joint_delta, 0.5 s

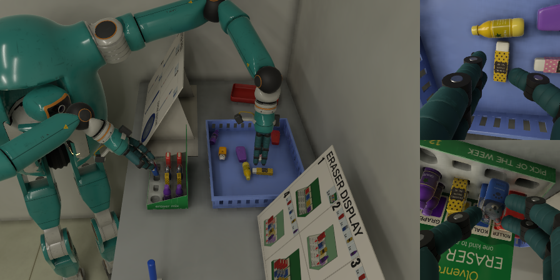R joints 81 12 -76 112 40 -65 -55, 296 238 77, 26 63 -73, -97 16 -20, 20, tips 0 -16 145, 12 23 147, -12 19 145. L joints 76 104 -88 92 -68 59 148, 405 544 80, 17 -10 -98, -84 50 -20, 21, tips 0 27 142, 12 -12 156, -12 -10 156. Torso joints 485. Base. Camera 1104 35 862, -68 34 -65, 43 90 2

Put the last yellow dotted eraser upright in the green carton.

R509489479495473487496485t500504498i500500500m500492498 L513485422489537421417501t500501501i500499501m500500500 B500500500
